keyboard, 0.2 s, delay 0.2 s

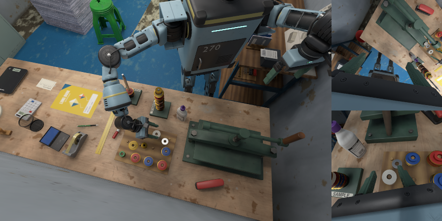R -68 892 286, 70 71 0, 0 0 -100, 57. L 415 489 358, 0 100 0, -98 0 -20, 110. Base. Camera 985, -1 91 42, 100 1 0

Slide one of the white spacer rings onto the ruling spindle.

R> f10
